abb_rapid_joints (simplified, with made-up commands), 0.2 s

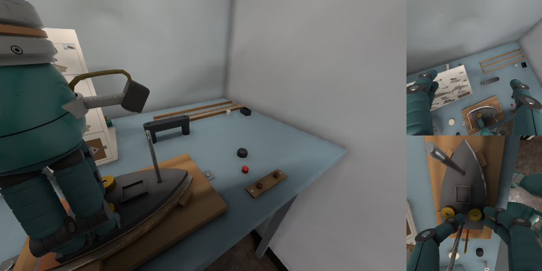R joints 120 17 -101 104 -78 59 77, 304 99 73, 0 0 -100, -89 -46 0, 34, tips 0 -26 145, 12 25 147, -12 25 147. L joints 116 69 -68 99 -88 89 -32, 539 182 403, 50 -6 -86, -1 -100 6, 126, tips 0 75 145, 12 -74 147, -12 -74 147. Torso joints 472. Base. Head -8 32. Camera 197 -12 225, 84 -12 -53, -14 -99 0
T_ROB_R: MoveAbsJ [119.8,16.9,-101.1,103.6,-77.7,58.6,77.1], v10, fine, tool0;
T_ROB_R: g_MoveTo 33.6;
T_ROB_R: Set_thumb [0.0,-26.0,145.3];
T_ROB_R: Set_index [11.5,24.6,146.6];
T_ROB_R: Set_middle [-11.5,24.8,146.9];
T_ROB_L: MoveAbsJ [115.8,68.8,-67.7,98.7,-88.0,88.6,-32.3], v10, fine, tool0;
T_ROB_L: g_MoveTo 126.1;
T_ROB_L: Set_thumb [0.0,75.1,145.4];
T_ROB_L: Set_index [11.5,-74.0,146.6];
T_ROB_L: Set_middle [-11.5,-74.1,146.5];
Set_torso [472.3];
Set_base [0.0,0.0,0.0];
Set_head [-8.0,31.9];

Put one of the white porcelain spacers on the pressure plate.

T_ROB_R: MoveAbsJ [121.1,18.2,-99.5,103.9,-75.8,60.1,76.2], v100, fine, tool0;
T_ROB_R: Set_thumb [0.0,-26.3,145.2];
T_ROB_R: Set_index [11.5,24.4,146.6];
T_ROB_R: Set_middle [-11.5,25.3,146.8];
Set_base [0.0,0.1,0.0];
Set_head [-8.1,31.8];
